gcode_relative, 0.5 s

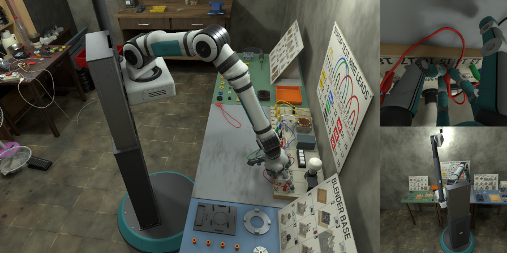R 516 -422 47, 37 9 -93, 87 33 38, 7, tips 0 -6 140, 89 -29 145, 10 10 144, -10 10 144, -90 -27 145. Base. Camera -13 -1097 1017, 17 74 -66, 96 -28 -7

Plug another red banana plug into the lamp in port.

G91 G1 X0.6 Y1.5 Z-0.1 A0.0 B0.0 C0.0 S0.0
M100 (thumb) 0.0 -4.0 3.2
M100 (middle) 3.8 3.4 4.5
M100 (ring) -3.0 3.7 4.5
